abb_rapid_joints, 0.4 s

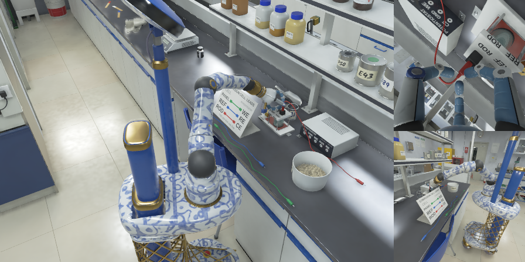R joints -85 57 -43 75 -22 33 -31, 537 496 983, 80 0 -60, -24 92 -31, 22, tips 0 -19 132, 16 9 132, -17 9 132. Torso joints 536. Base. Camera 3 -956 2022, 4 78 -62, 100 -8 -5
MoveAbsJ [-85.0,57.2,-43.2,75.0,-22.3,32.7,-30.5], vmax, fine, tool0;
g_MoveTo 21.6;
Set_thumb [0.0,-18.9,132.5];
Set_index [15.8,9.2,132.4];
Set_middle [-16.7,9.4,132.4];
Set_torso [536.0];
Set_base [0.0,0.0,0.0];

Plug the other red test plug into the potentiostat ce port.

MoveAbsJ [-87.7,54.8,-44.0,77.1,-22.8,34.0,-30.2], vmax, fine, tool0;
g_MoveTo 29.3;
Set_thumb [0.0,-22.8,132.4];
Set_index [19.8,11.3,132.4];
Set_middle [-19.5,11.3,132.3];
